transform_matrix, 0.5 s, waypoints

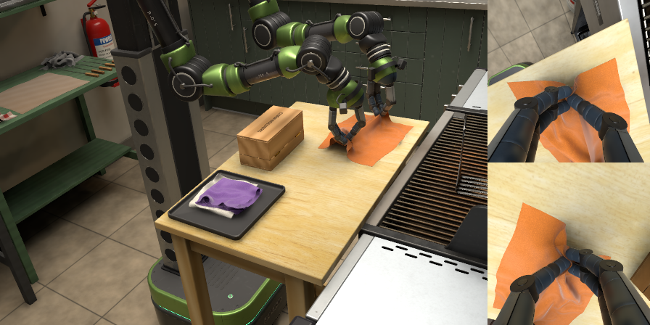R 595 -93 45, 0 1 -100, -91 -41 -1, 0, tips 0 -7 146, 12 5 147, -12 4 147. L 625 82 44, 0 0 -100, 86 -51 1, 0, tips 0 7 146, 12 -5 147, -12 -4 147. Base. Camera 1063 -1187 687, -51 70 -51, 84 53 -11
right matrix: 0.413 -0.911 0.005 0.595 -0.911 -0.413 0.006 -0.093 -0.004 -0.007 -1.000 0.045; gripper: 0.000; thumb: 0.000 -0.007 0.146; index: 0.012 0.005 0.147; middle: -0.012 0.004 0.147
left matrix: 0.509 0.861 0.004 0.625 0.861 -0.509 -0.005 0.082 -0.002 0.006 -1.000 0.044; gripper: 0.000; thumb: 0.000 0.007 0.146; index: 0.012 -0.005 0.147; middle: -0.012 -0.004 0.147
base: 0.000 0.000 0.000

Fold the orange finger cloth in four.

right matrix: 0.427 -0.904 -0.002 0.637 -0.904 -0.427 -0.002 -0.097 0.001 0.003 -1.000 0.119; thumb: 0.000 0.011 0.136; index: 0.012 -0.008 0.140; middle: -0.012 -0.011 0.140
left matrix: 0.477 0.879 0.002 0.650 0.879 -0.477 0.003 0.080 0.004 0.000 -1.000 0.118; thumb: 0.000 -0.012 0.136; index: 0.012 0.009 0.140; middle: -0.012 0.010 0.141
